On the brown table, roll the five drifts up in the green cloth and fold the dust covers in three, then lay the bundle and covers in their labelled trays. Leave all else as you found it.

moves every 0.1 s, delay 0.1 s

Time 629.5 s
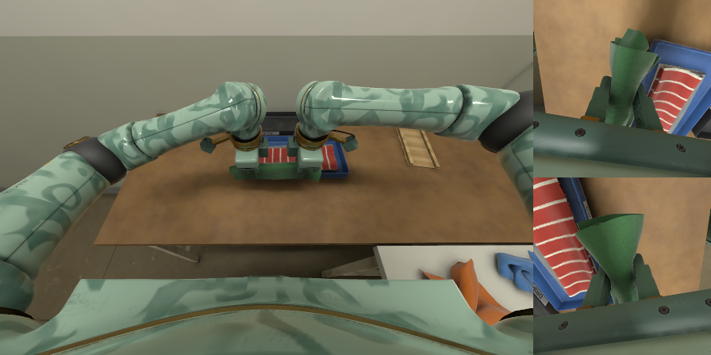C558 R525603322495600504500504400027e598544303 L495604322505600504500496600028e423567303 E500558

hold
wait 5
B501500500
B503500500
B505500500
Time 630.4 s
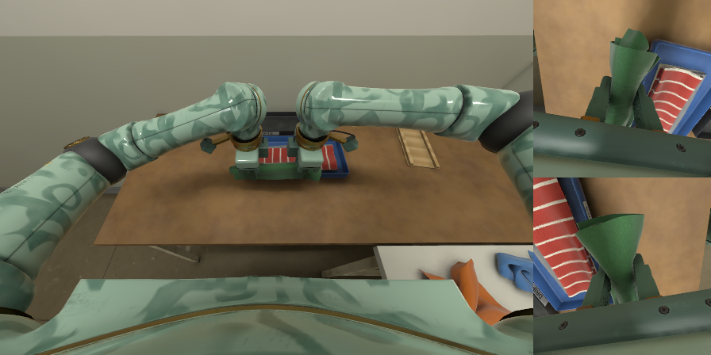C558 R525603322495600504500504400027e598544303 L495604322505600504500496600028e423567303 E500558

B506501500
B507501500
B508500500
B509500500
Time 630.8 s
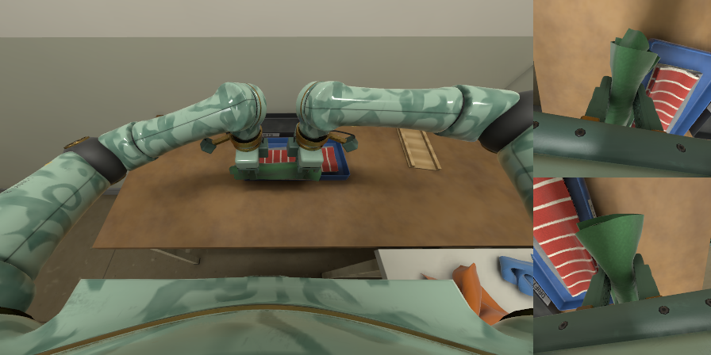C558 R525603322495600504500504400027e598544303 L495604322505600504500496600028e423567303 E500558

R500498500 B510501500
B510501500
B510501500
B510501500
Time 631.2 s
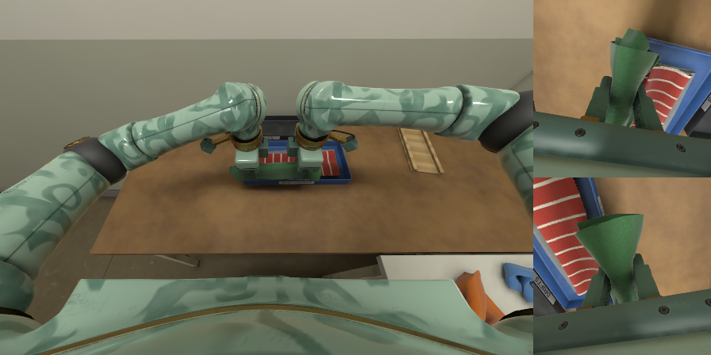C558 R525603322495600504500504400027e598544303 L495604322505600504500496600028e423567303 E500558

B509501500
B508500500
B508500500
B507501500
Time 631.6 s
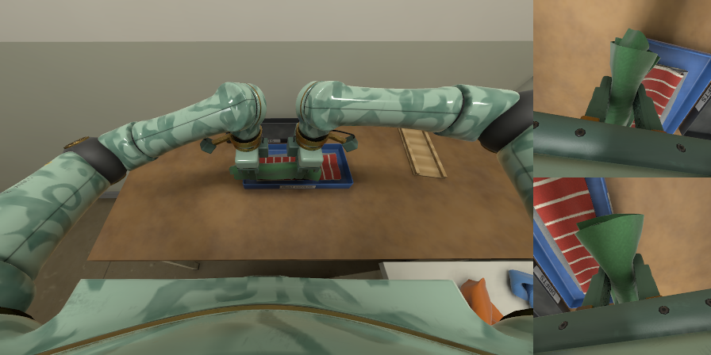C558 R525603322495600504500504400027e598544303 L495604322505600504500496600028e423567303 E500558

B505501500
B504500500
hold
hold
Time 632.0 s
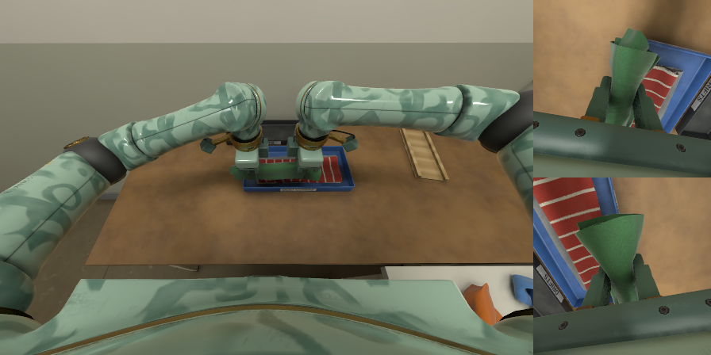C558 R525603322495600504500504400027e598544303 L495604322505600504500496600028e423567303 E500558

B501500500
B503500500
B504501500
B505501500
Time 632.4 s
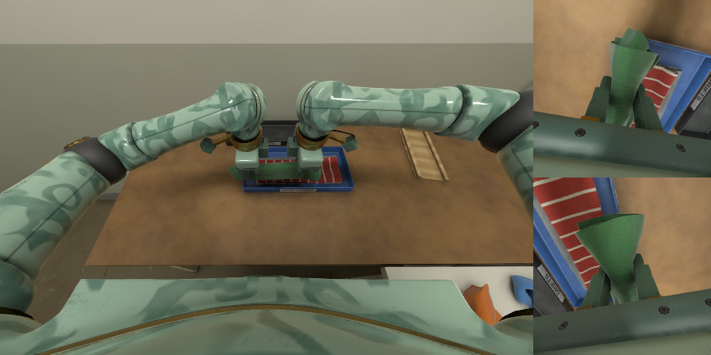C558 R525603322495600504500504400027e598544303 L495604322505600504500496600028e423567303 E500558

B507500500
B508500500
B509501500
B510501500
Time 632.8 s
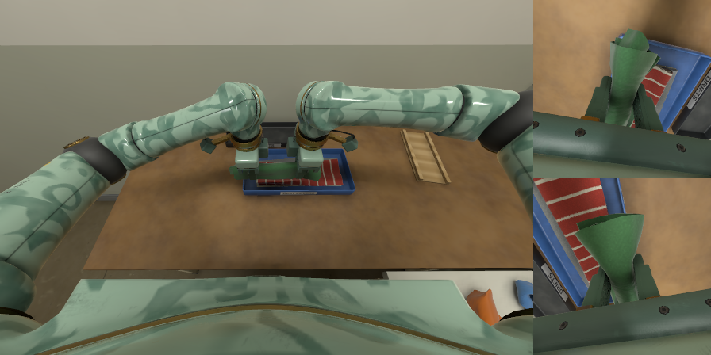C558 R525603322495600504500504400027e597544303 L495604322505600504500496600028e423567303 E500558

B510501500
B510501500
B509500500
B509500500
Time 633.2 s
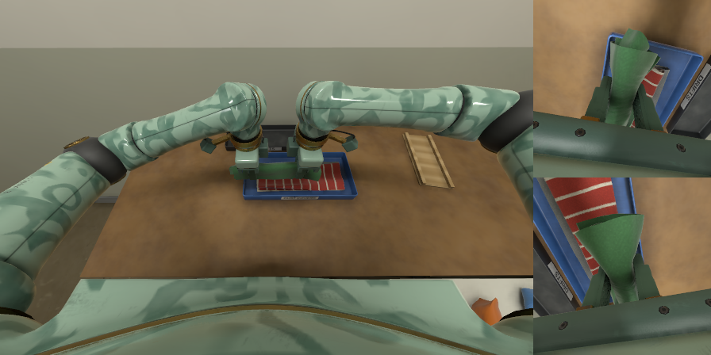C558 R525603322495600504500504400027e597544303 L495604322505600504500496600028e423567303 E500558

B509501500
B508501500
B507500500
B506500500
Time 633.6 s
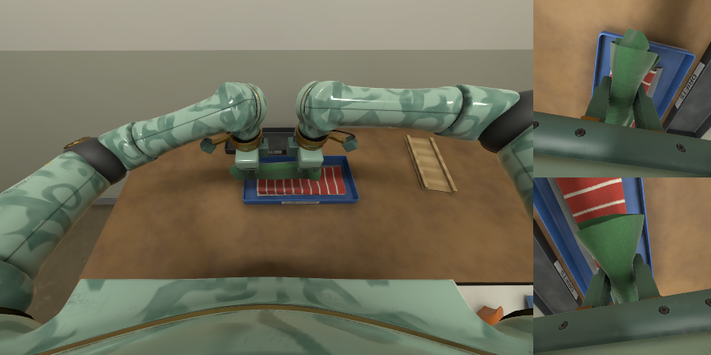C558 R525603322495600504500504400027e598544303 L495604322505600504500496600028e423567302 E500558

B504501500
hold
B501500500
B502500500
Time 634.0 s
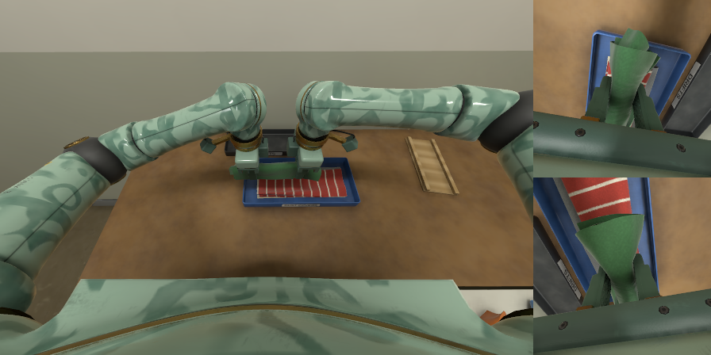C558 R525603322495600503500504400027e598544303 L495604322505600504500496600028e423567302 E500558

B504500500
hold
hold
hold
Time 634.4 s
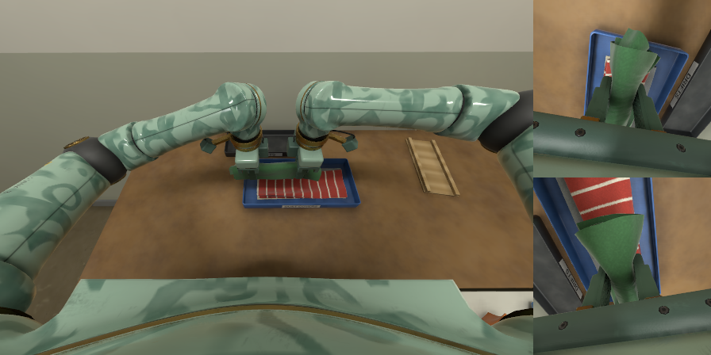C558 R525603322495600503500504400027e598544303 L495604322505600504500496600028e423567302 E500558

L500497498500500500500
hold
hold
R499498503 L499498503
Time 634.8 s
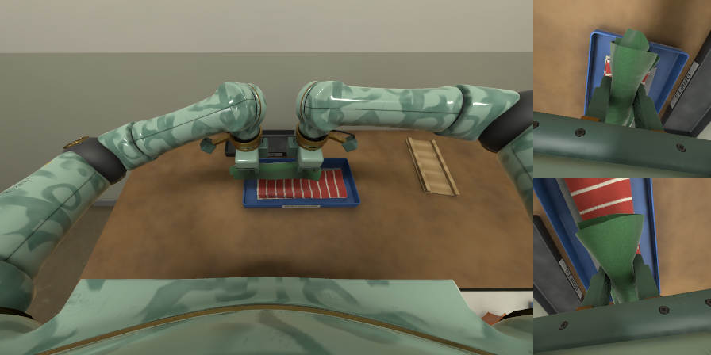C558 R525603322495600504500504400027e597544303 L495604322505600504500496600028e423567303 E500558

R499498507 L499498507501500500500
R498498515501500500500 L497498514
R496498522502500500500 L496498522502501500500
R495498529503500500500 L494497529503501500500
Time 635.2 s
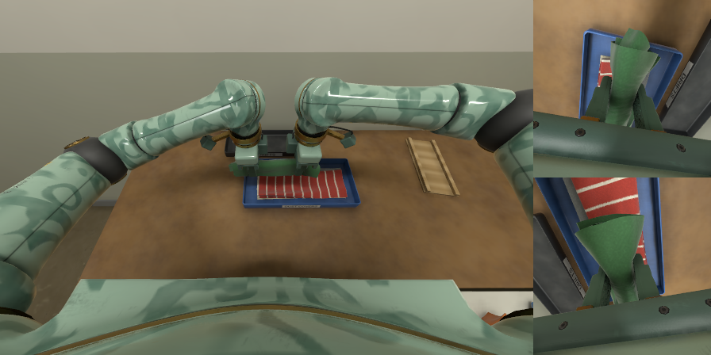C558 R524603326494600504500504400027e596545304 L494604326505600504500496600028e423567303 E500558

R494498534503500500500 L494497533503500500500
R494499535503501500500 L494497536503500500500e509503501
R494499535504501500500 L494498536503501500500
R494500534504500500500 L494500534503500500500
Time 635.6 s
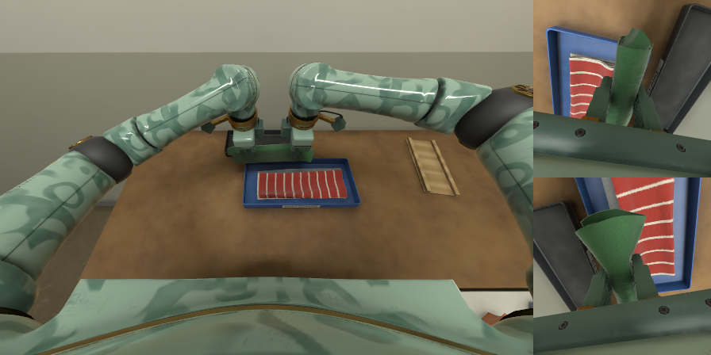C558 R522603340495600507500507400026e590545306 L492604340505600508500492600027e426567303 E500558

R495501531504500500500 L495501532504500500500
R496503527504500500500 L495502528504501500500
R497504525503500500490 L496503526504500500500
R497505524503500500500 L497504525503500500500
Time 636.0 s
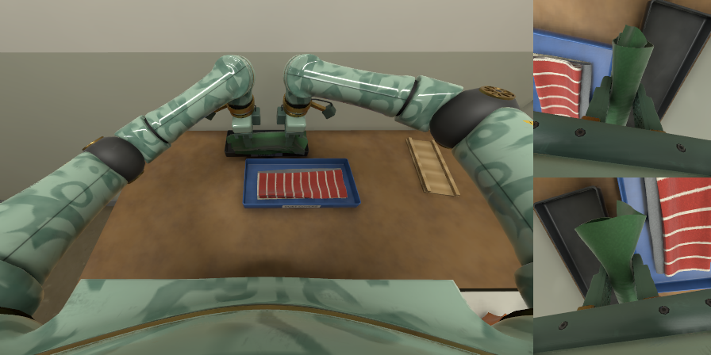C558 R519605355495599512500512401026e582547308 L489605355505599512500488599027e431568304 E500558

R497505523504499500500 L497505524503500500500
R498505521 L497504521504500500500
R498504517503500501500 L497503518
R498502511 L498501512
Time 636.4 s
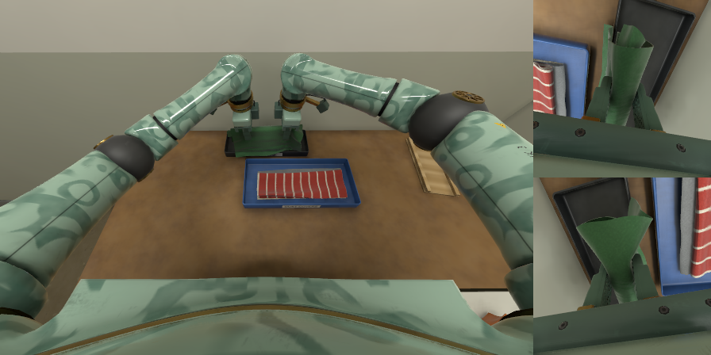C558 R518608365495599515500515401025e575550309 L488609365505599515499485599027e435567305 E500558

R500500506502500500500 L499499507502501500500
R500498502
L499497500
hold
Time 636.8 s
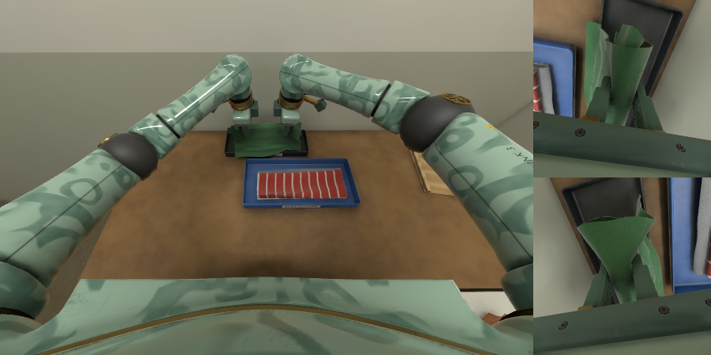C558 R518609369495598517499517402025e572551309 L488610369506598517500483598027e437567305 E500558

hold
hold
hold
hold
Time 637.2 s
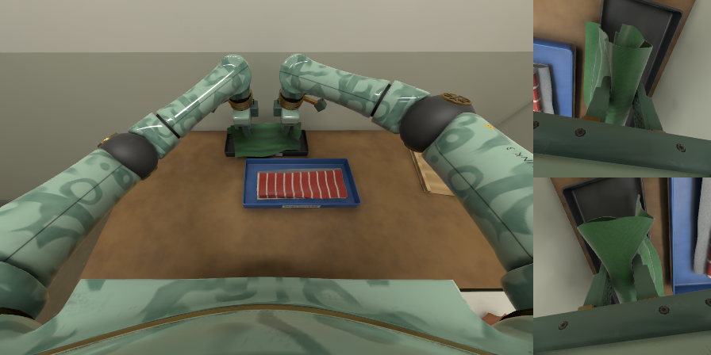C558 R518609369495598518499518402025e573551309 L488610369506598517500483598027e437567305 E500558

hold
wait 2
R500496500 L500496500
R500494501501499500500 L500493501501500501500
R500489503502499500500 L499489504502500501500
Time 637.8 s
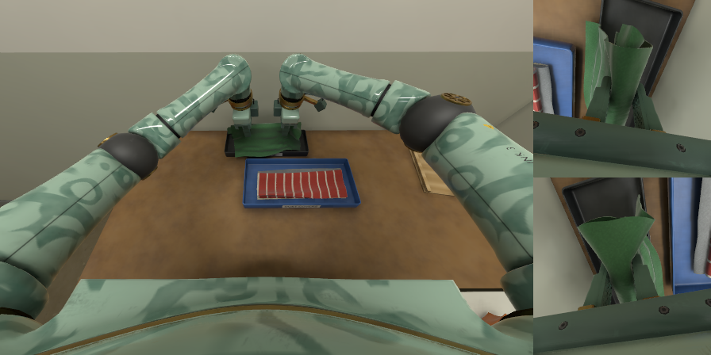C558 R518609370495598518499517402025e572550310 L488609369506598517500483598027e437567305 E500558

R500486505503499499500 L500485506503500500500
R500483507504499499500 L499482508503500500500
R500482509504498500500 L499481509504500500500
R500486512504498500500 L500485512505500500500
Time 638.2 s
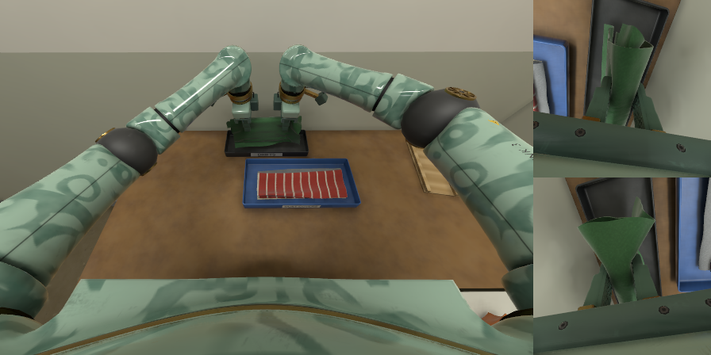C558 R518604372495598521499521402025e572548310 L488604372505598521500479598027e438564306 E500558

R500491514505499499500 L500491515506500501500
R500498515506499499500 L500497516506500501500
R500501514506499500500 L499500515505500500500
R500502512505499500500 L500501513505501500500
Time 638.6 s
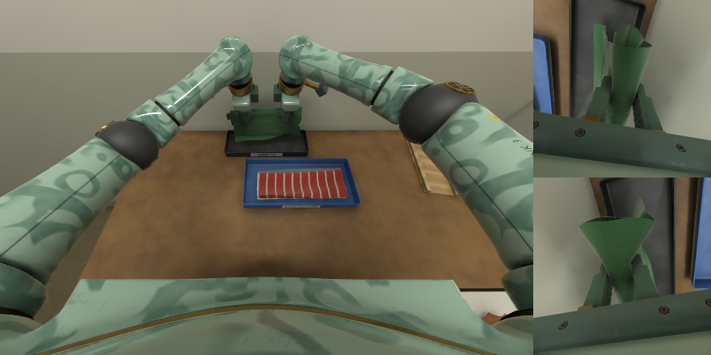C558 R518601379495596528500528404025e570547310 L488601379504596528500472596027e440561307 E500558

R500502510504499499500 L500500511505501500500
R500501507 L499500508
R500500504502499500500 L500499504502500500500
hold
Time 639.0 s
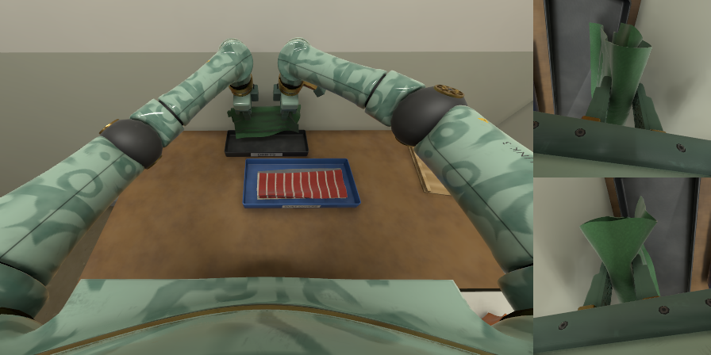C558 R518602384495594533500533406025e567548310 L488603384505594533500467594027e442561308 E500558

L500497499
hold
hold
hold
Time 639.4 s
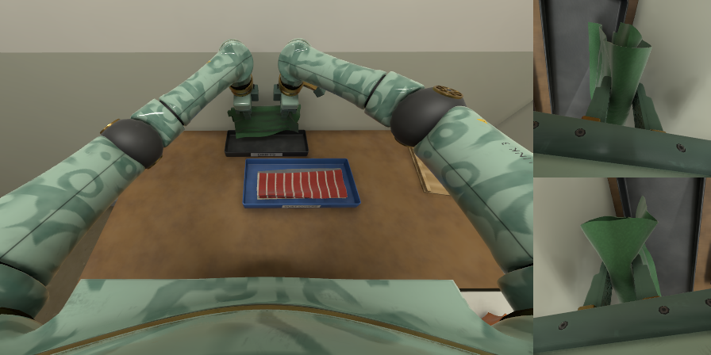C558 R518602385495594535500535406025e567548310 L488603385505594534500466594027e442561308 E500558

hold
hold
hold
hold
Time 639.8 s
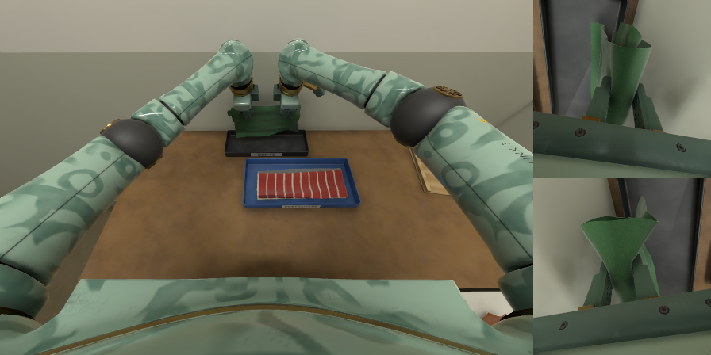C558 R518602385495594535500535406025e567548310 L488603385505594534500466594027e442561308 E500558

hold
hold
hold
hold
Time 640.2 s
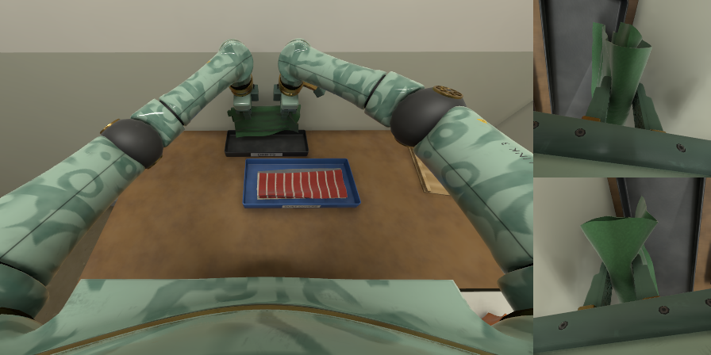C558 R518602385495594535500535406025e567548310 L488603385505594534500466594027e442561308 E500558

hold
L500497499501500500500
R500498499501499499500 L500498500
R500499500503499499500 L500499500503500500500
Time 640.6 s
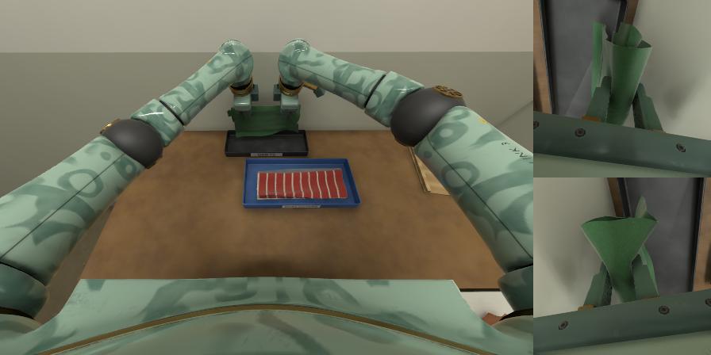C558 R518602385495594535500535406025e567548310 L488603385505594534500466594027e442561307 E500558

R500500501504499500500 L500499501504500500500
R500500501504499500500 L500499501505501500500
R500500501505499500500 L500499501505501500500
R500501501505499499500 L500500502505500500500
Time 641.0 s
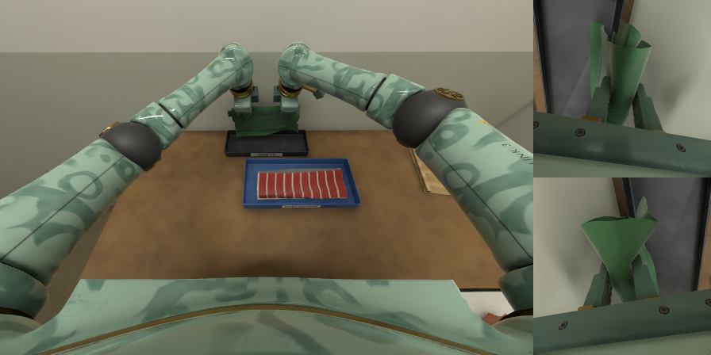C558 R518603386495592539500539408025e569549310 L488604385505592539500461592027e440562307 E500558

R500501501505499499500 L500500502506501500500
R500501501505499500500 L500499501506501500500
R500501500504499500500 L500500500505500500500
R501501499503499499500 L500501500503500500500
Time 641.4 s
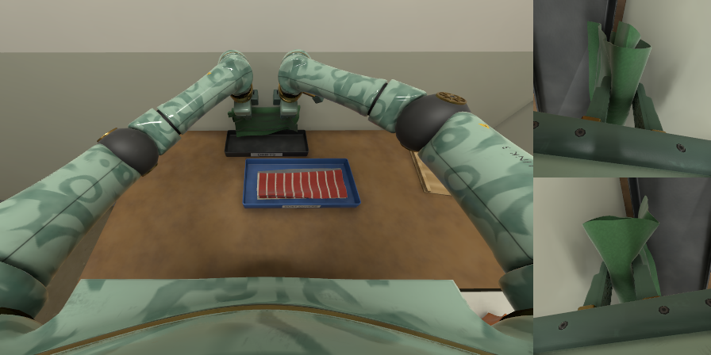C558 R518604387495588546500546411025e571551310 L488605387505589546500454589027e438565306 E500558

R501503499 L500502500
R500504499 L500503500
R500504499 L500503499
R500503498 L500502498
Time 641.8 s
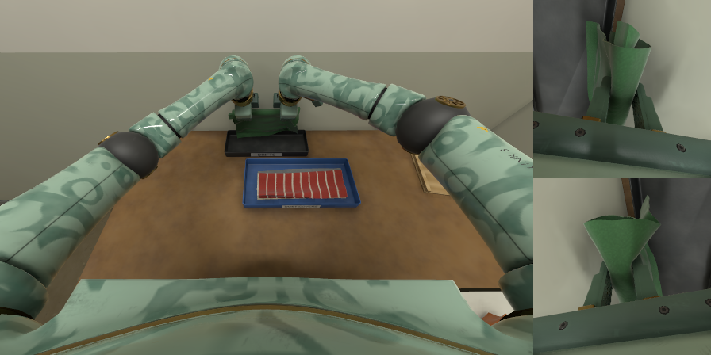C558 R518606387495587549500549413025e571552309 L488607387505588548500452588027e438566305 E500558

R500502497 L500501498
R500501498 L500500499
L500499499
hold
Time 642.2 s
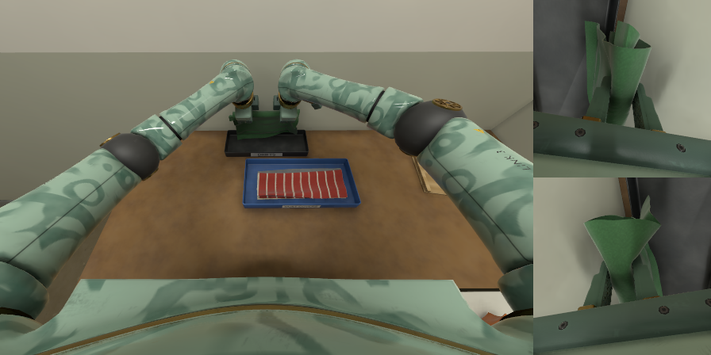C558 R518608387495587549500549413025e571553309 L488609387505588548500452588027e438567305 E500558

R500498498
hold
hold
R500500498 L500499498
R500501498 L499500498
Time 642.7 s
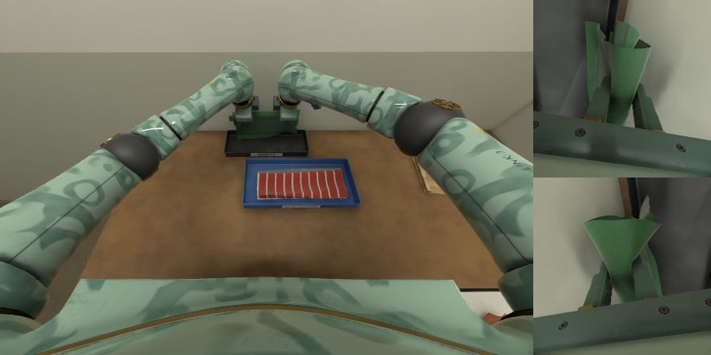C558 R518608387495587549500549413025e571553309 L488609387505588548500452588027e438567305 E500558

R500503497 L499503498501501500500
R501505497 L499505497
R501507496 L500506496
R501507494499500500500 L500505495
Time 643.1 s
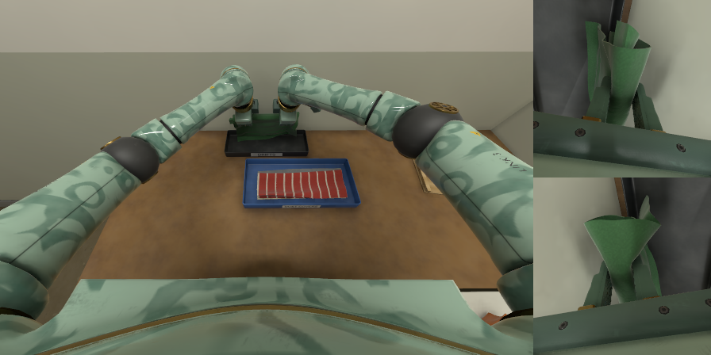C558 R518611386495587549501549413025e571554309 L488612386506587549500451587027e437568304 E500558

R501506493 L499505493499500500500
R501505492498499499500 L499505492
R501505491498499499500 L500504491499500500500
R501505491498499500500 L500504491498501501500
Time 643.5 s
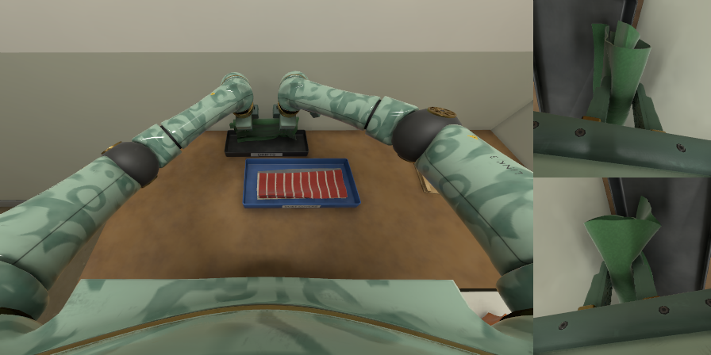C558 R518615384495588547500547412025e572556308 L488615384506588547500453588027e436571303 E500558

R501504490497500500500 L500504491498501501500
R501504490497500499500 L499503490497500500500
R501504490497499499500 L499503490497500500500
R501503490496499499500 L499503490497500500500
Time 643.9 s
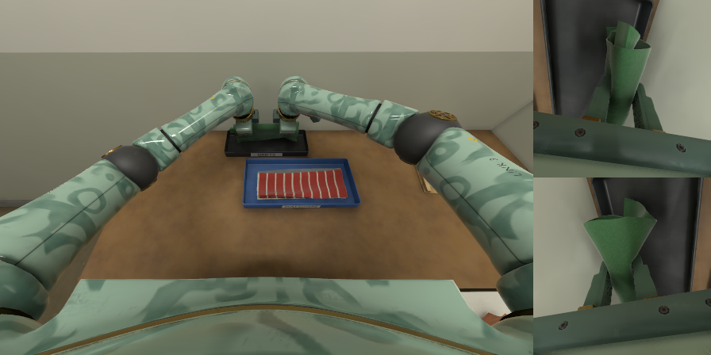C558 R518617380495590543500543410025e573557308 L488618380506590543500457590027e436572302 E500558

R501503490496499500500 L499503490497500500500
R501503490497499500500 L498502491497500501500
R501501493498500499500 L499501493497500501500
R501500495498500499500 L499500496
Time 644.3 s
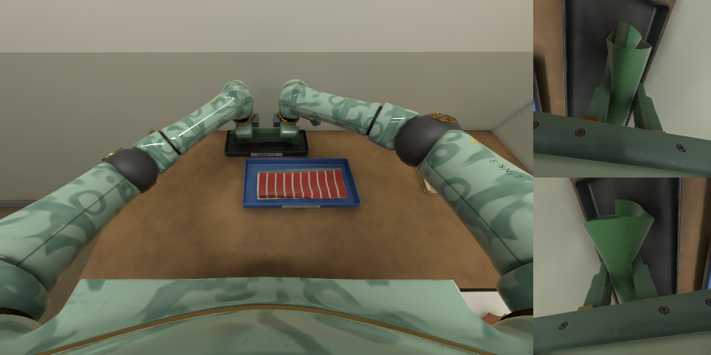C558 R518620376494592538500539408024e574558307 L488620376506592539500461592027e435573301 E500558

hold
hold
L499497499
hold
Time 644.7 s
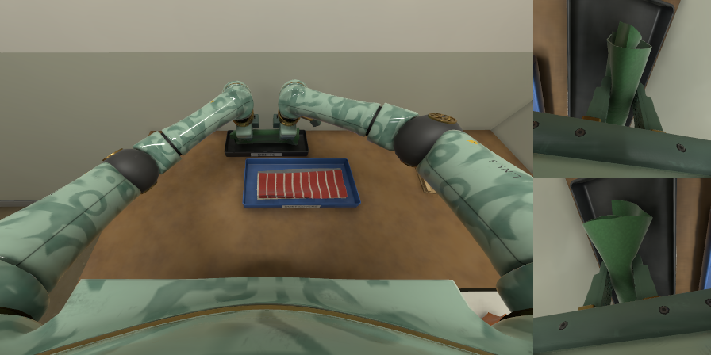C558 R518620376495593537500537407024e574558307 L488620376505592538500462593027e435574301 E500558

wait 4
R501498498e500496502 L499498498
R501499497 L499499497499501500500
R501500496499499500500 L498500496
R501501495498499500500 L498500495498500500500
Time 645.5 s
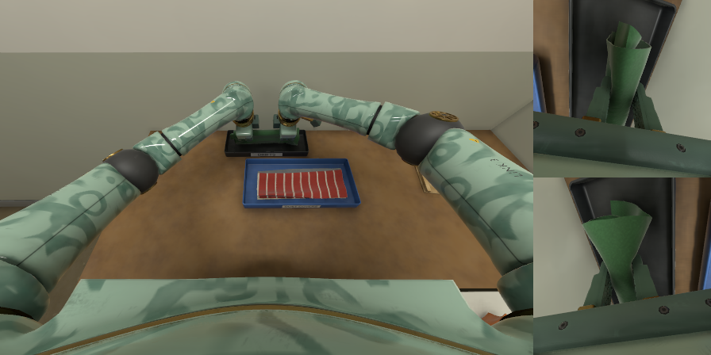C558 R518620375495593537500537407024e574558307 L488621375506593537500463593026e435574301 E500558

R501502494497499499500 L498501495497500501500
R501502494497500499500 L499501495498500501500
R501502495 L499501495498500501500
R501502494498499500500 L498501494497500500500
